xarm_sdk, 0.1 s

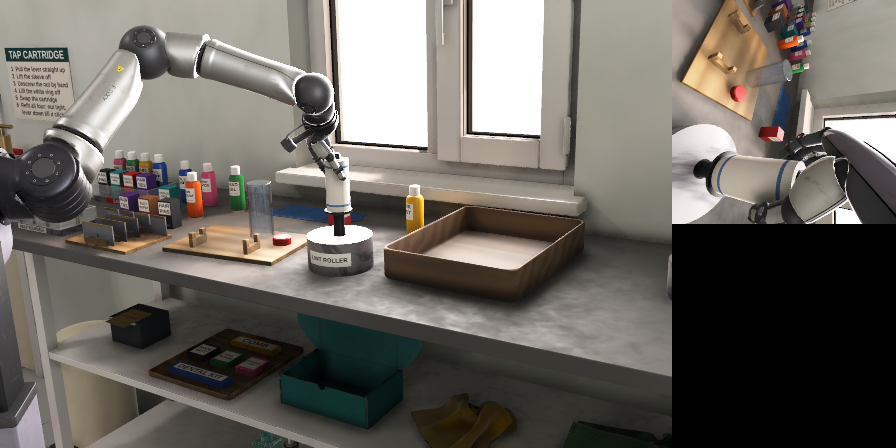R 313 -618 190, 12 -43 -90, 96 29 -1, 55, tips 12 5 105, 18 72 106, 3 72 106, -11 73 102. Base. Camera -1156 -516 509, 96 -7 -28, -8 -100 -4
arm.set_servo_cartesian([313.2, -617.6, 190.4, -179.4, 26.3, 107.0])
arm.set_gripper_position(575)
arm.move_thumb(12.1, 5.3, 104.5)
arm.move_index(17.8, 72.4, 105.5)
arm.move_middle(3.2, 72.4, 105.5)
arm.move_ring(-10.6, 73.1, 102.3)
base.move(0.0, 0.0, 0.0)

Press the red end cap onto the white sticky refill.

arm.set_servo_cartesian([310.7, -600.7, 207.4, -179.5, 26.3, 108.0])
arm.set_gripper_position(580)
arm.move_thumb(12.2, 5.1, 104.5)
arm.move_index(17.8, 72.1, 105.4)
arm.move_middle(3.3, 73.0, 105.5)
arm.move_ring(-10.6, 73.3, 102.3)
base.move(-0.1, -0.2, 0.0)
